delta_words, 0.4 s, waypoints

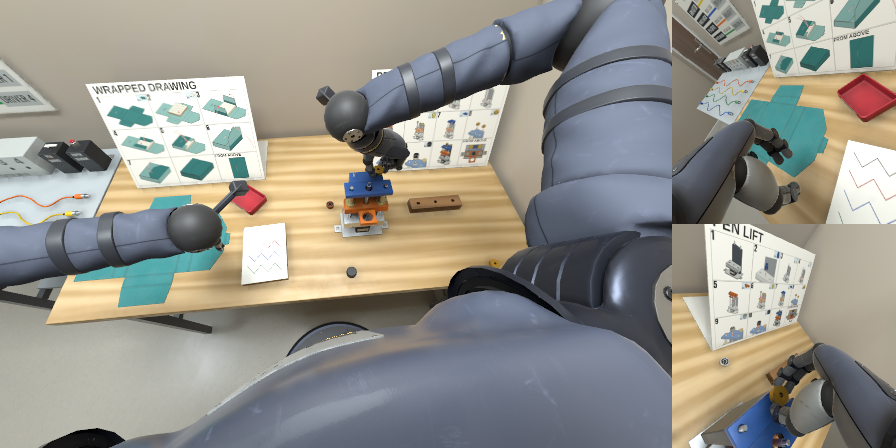R 102 434 395, 2 100 1, 84 -2 54, 17, tips 14 28 124, 24 61 125, 6 60 125, -10 40 60, -21 40 54. L -290 512 240, 0 100 0, 85 0 -53, 30, tips 15 -24 124, 24 -70 125, 6 -69 125, -10 -40 67, -21 -39 60. Base. Head -21 61. Camera 643, 0 87 49, 100 0 0

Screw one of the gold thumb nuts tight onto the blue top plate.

R up 1 cw 53 tipright 1 close 15t504519494i498491497m500490496r500501497l500501498 L right 0 open 1t501501500i500500500m499500500r500500500l500500500 B500500500 E500500
